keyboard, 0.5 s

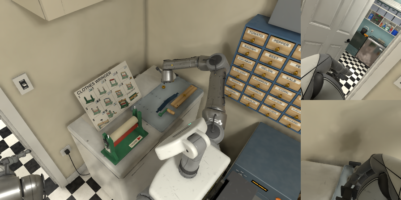R 116 1020 1162, -34 86 37, 74 0 68, 23, tips 15 31 134, 26 70 136, 6 70 135, -11 46 60. L -545 748 415, 1 44 90, 100 -7 3, 104, tips 9 10 133, 25 -112 135, 6 -113 135, -11 -113 131. Base. Camera 1124, 1 73 68, 100 -1 0

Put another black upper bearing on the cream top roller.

R> a43 r59 s94 q1 x15 thumb 0 0 -1
